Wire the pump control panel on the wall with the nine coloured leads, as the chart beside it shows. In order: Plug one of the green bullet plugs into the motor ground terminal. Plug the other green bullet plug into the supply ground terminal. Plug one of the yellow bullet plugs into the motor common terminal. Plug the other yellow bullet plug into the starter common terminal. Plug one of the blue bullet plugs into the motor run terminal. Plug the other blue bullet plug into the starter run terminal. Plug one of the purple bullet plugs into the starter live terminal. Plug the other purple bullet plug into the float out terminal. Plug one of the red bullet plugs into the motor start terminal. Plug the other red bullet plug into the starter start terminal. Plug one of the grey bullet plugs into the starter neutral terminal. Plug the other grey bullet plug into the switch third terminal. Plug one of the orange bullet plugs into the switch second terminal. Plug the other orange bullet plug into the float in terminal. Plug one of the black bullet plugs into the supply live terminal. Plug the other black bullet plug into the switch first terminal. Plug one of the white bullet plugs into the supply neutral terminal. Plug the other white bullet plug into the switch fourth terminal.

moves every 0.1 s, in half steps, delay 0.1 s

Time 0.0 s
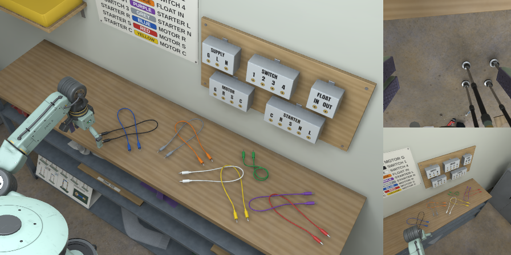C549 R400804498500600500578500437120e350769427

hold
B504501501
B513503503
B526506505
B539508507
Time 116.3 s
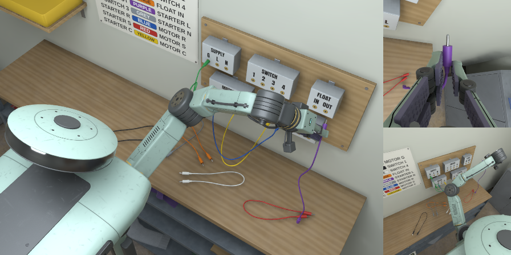C549 R583735441567571521568451446011e492747480

R503572519496502532500e513516500
R498578528496502535500e505510503
R495576531496502535500e508514504
R489584533497502537500e512526505
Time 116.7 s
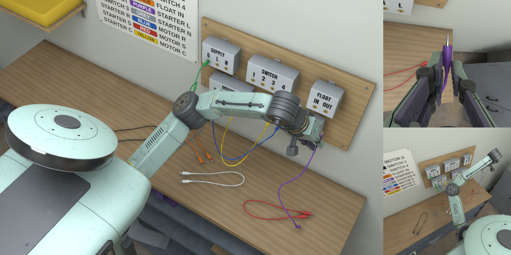C549 R583751446548586518578468446011e495750480

R483590535497502539500e515532508
R478594539496502542500e512534511
R478590542497504539500e499516511
R486584543496502532500e493508514
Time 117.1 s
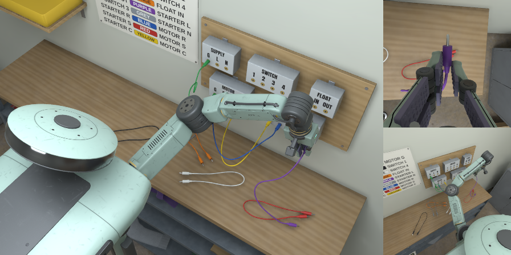C549 R579771454521597515583490445011e496756482

R496574548496502527500e501516510
R513558549497502515500e508522506
R526544549500500506500
R529530544
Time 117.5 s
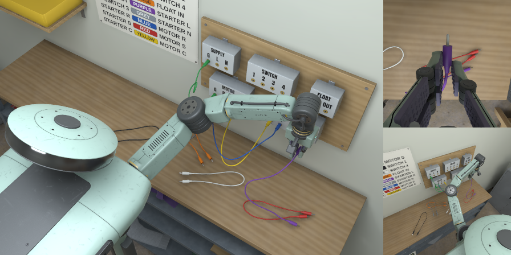C549 R581784465508599512583500444011e497760484

R527518538
R518510527
R510504515
hold
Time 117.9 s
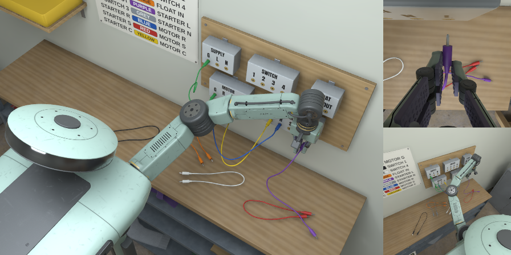C549 R585787471509599513583500444011e499762483

R501500502
hold
hold
hold
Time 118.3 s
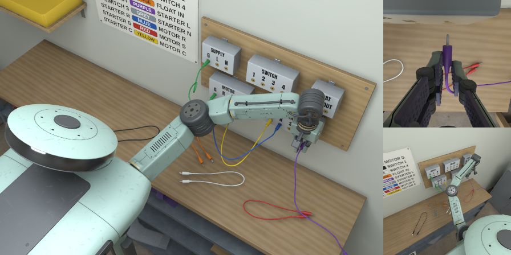C549 R585787471509599513583500444011e499762483

hold
hold
hold
hold
